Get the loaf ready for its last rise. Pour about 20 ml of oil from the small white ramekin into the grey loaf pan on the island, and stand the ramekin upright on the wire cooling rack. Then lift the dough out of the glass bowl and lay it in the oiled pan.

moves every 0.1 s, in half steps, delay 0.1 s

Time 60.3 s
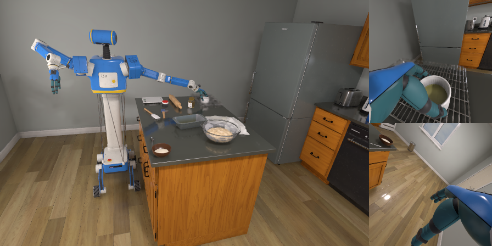C525 R280623626500600500527500404096t515488623i521606624m504606625e214562707 L566684809548582469445500416082t515502624i521405626m504406625e446633806

hold
hold
L497494497
hold
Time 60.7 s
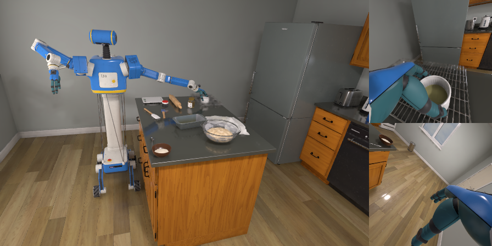C525 R280623626500600500527500404096t515488623i521606624m504606625e214562707 L566684809548582469445500416082t515502624i521405626m504406625e446633806

hold
hold
hold
L497498500
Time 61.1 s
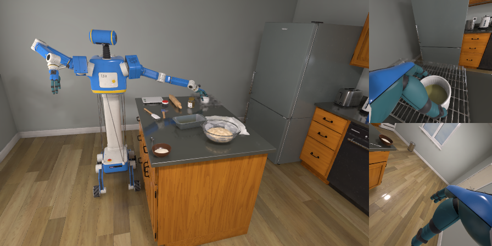C525 R280623626500600500527500404096t515488623i521606624m504606625e214562707 L566684808548582469445500416082t515502624i521405626m504406625e446633806

L497502500
hold
L496494501
hold
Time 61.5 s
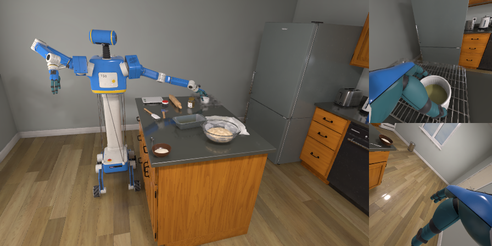C525 R280623626500600500527500404096t515488623i521606624m504606625e214562707 L566684808548582469445501416081t515501624i521405626m504406625e446633805

hold
hold
hold
hold
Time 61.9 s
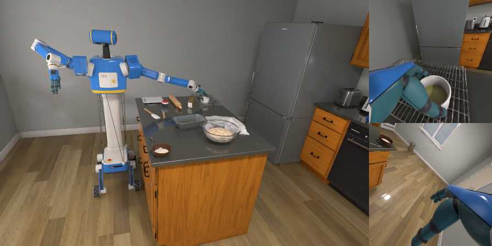C525 R280623626500600500527500404096t515488623i521606624m504606625e214562707 L566684808548582469445501416082t515502624i521405626m504406625e446633806

L497496500t501487501i500510501m500504500
Lt500497500i500502500m500501500
Lt500502500i500498500m500498500
Lt500503500i500496500m500496500
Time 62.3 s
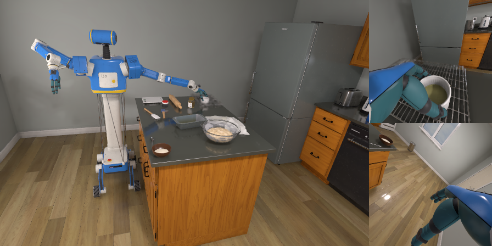C525 R280623626500600500527500404096t515488623i521606624m504606625e214562707 L566684808548582469445501416083t515503624i521404625m504405625e446633806

Lt500506500i500494500m500493500
Lt501510499i500492499m500490500
L497496500t500507499
Lt500503499
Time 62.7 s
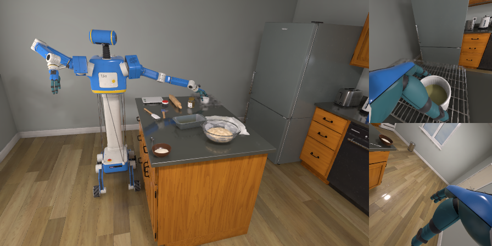C525 R280623626500600500527500404096t515488623i521606624m504606625e214562707 L566684808548582469445500416096t515512623i522396625m504396625e446633806

hold
hold
hold
hold
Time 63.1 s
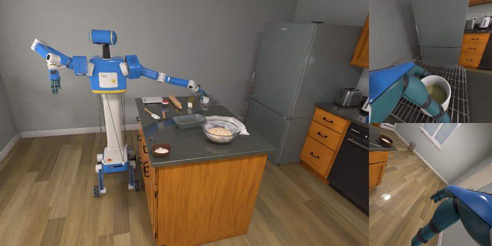C525 R280623626500600500527500404096t515488623i521606624m504606625e214562707 L566684808548582469445500416096t515513622i522395624m504394625e446633806

hold
hold
hold
hold
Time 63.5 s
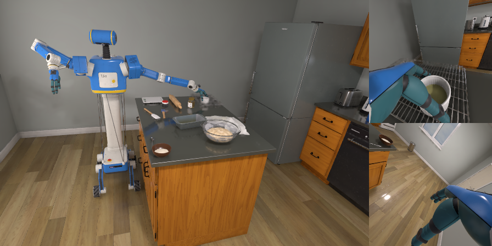C525 R280623626500600500527500404096t515488623i521606624m504606625e214562707 L566684808548582469445500416096t515513622i522395624m504394625e446633806

L494492503
L483480511
L471464519
L464448523
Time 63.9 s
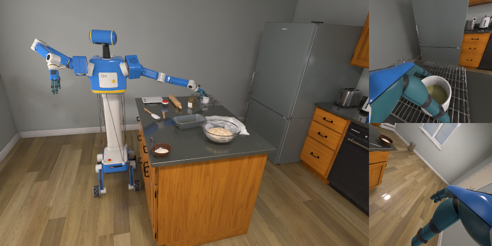C525 R280623626500600500527500404096t515488623i521606624m504606625e214562707 L565683808548582469445501416096t515513622i522395624m504394625e445632807

L463434525501502501500
L466416522503506503500
L466402513506510506500e475462540
L466398491508512509500e481484524
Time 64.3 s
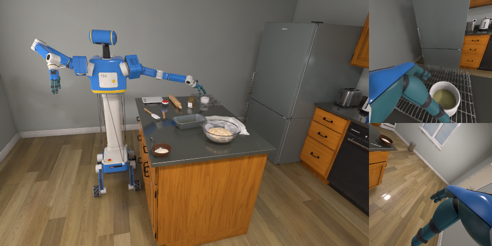C525 R280623626500600500527500404096t515488623i521606624m504606625e214562707 L557669813546583470444501417096t515513622i522395624m504394625e437625819

L467406465511516509500e487510507
L469428433511518509500e499514496
L472454407513518510500e511496492
L475470391513518510500e521484488
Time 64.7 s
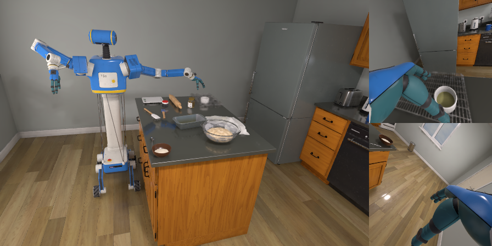C525 R280623626500600500527500404096t515488623i521606624m504606625e214562707 L551653805538588471435503424096t515513622i522395624m504394625e436626820

L476478388514518509500e523480486
L477480389513520510500e529478481
L477478386513520510500e536472474
L476478388513520510500
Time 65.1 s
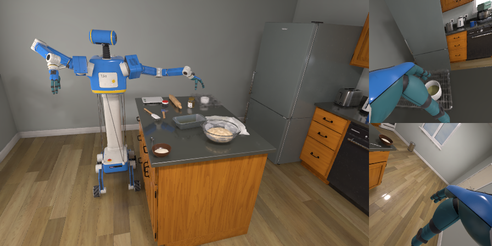C525 R280623626500600500527500404096t515488623i521606624m504606625e214562707 L547649786530592475427505432096t515513622i522395624m504394625e440623817

L476478388513518510500
L477478389513518510500
L477478389513518510500e545464451
L476478388513518510500e542456451
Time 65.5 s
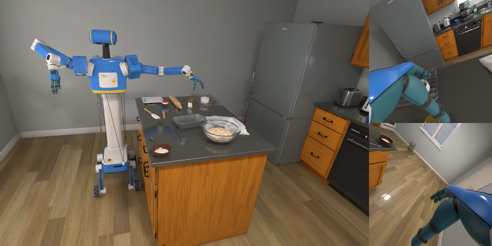C525 R280623626500600500527500404096t515488623i521606624m504606625e214562707 L541645761519596481418506444096t515513622i522395624m504394625e450616808

L475478391513518510500
L475478391513518510500
L476476388513520510500
L476478388513520510500
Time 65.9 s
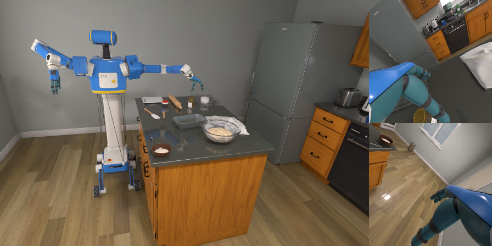C525 R280623626500600500527500404096t515488623i521606624m504606625e214562707 L537642738511599488411504455096t515513622i522395624m504394625e458607796

L475478391513518510500e529428423
L474478392511518509500e522412418
L475480402510516507500e509394417
L480482422507514507500e495386419
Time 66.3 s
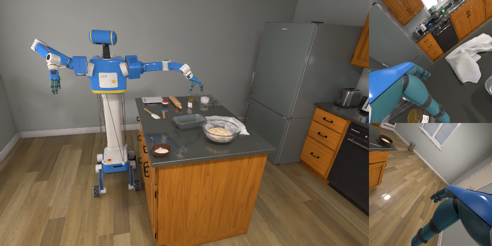C525 R280623626500600500527500404096t515488623i521606624m504606625e214562707 L532639716503600497406502467096t515513622i522395624m504394625e462590780

L487484446506510506500
L492490474
hold
hold
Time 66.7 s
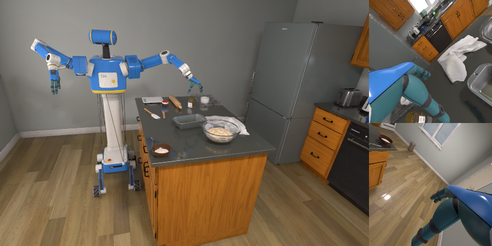C525 R280624626500600500527500404096t515488623i521606624m504606625e214562707 L530637707500600501404500472096t515513622i522395624m504394625e460576770

hold
hold
hold
L497496503
